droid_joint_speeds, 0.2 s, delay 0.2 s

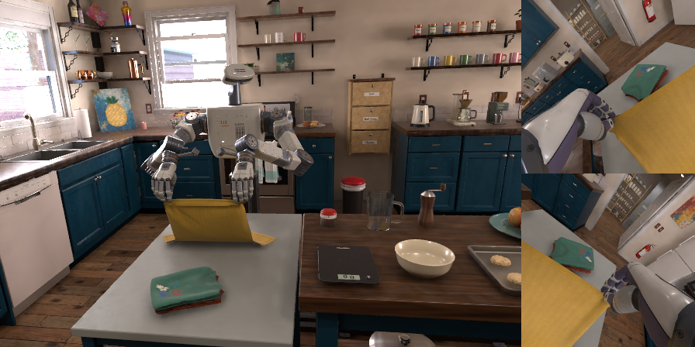R joints 56 24 -42 90 26 -83 39, 690 -151 1042, 14 0 -99, 99 -2 14, 0, tips 15 50 120, 22 58 126, 4 57 125, -13 51 122, -27 53 109. L joints 59 23 -47 88 27 -82 41, 695 122 1042, 14 0 -99, -99 2 -14, 0, tips 18 -47 121, 23 -60 126, 4 -51 123, -12 -51 122, -28 -53 109. Torso joints 745. Base. Camera 1918 366 1481, -96 -12 -27, -12 99 -4

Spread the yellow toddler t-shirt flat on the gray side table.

[0.01, 0.00, 0.00, 0.01, -0.02, 0.00, 0.00, 1.00, 0.000, 0.000, 0.000, 0.000, 0.000, 0.000, 0.000, 0.000, 0.000, 0.000, 0.000, 0.000, 0.000, 0.000, 0.000, 0.02, 0.00, 0.00, -0.01, 0.01, -0.01, -0.01, 1.00, 0.000, 0.000, 0.000, 0.000, 0.000, 0.000, 0.000, 0.000, 0.000, 0.000, 0.000, 0.000, 0.000, 0.000, 0.000, 0.000, 0.000, 0.000, 0.00]
